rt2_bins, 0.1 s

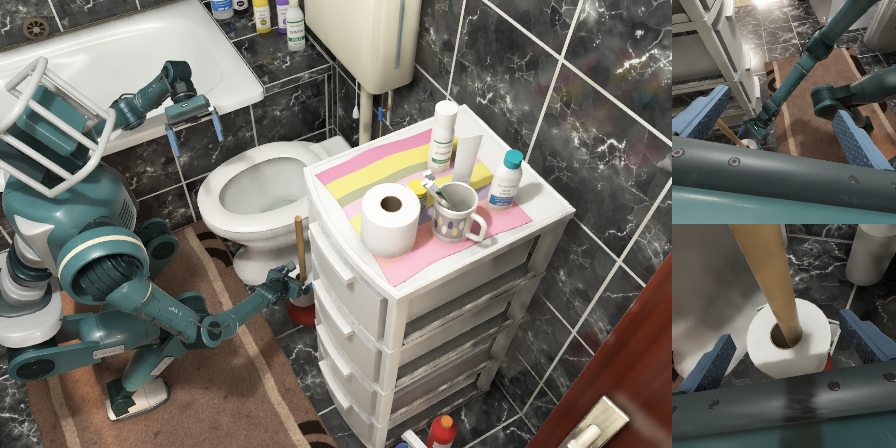R 540 -86 234, 68 44 -59, 54 -84 0, 110. L 366 77 762, -12 -86 -49, -93 27 -25, 110. Camera 147 -1082 1844, 29 55 -78, 88 -48 -1

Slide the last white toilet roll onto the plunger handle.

0 128 127 145 128 128 128 0 128 128 128 128 128 128 0
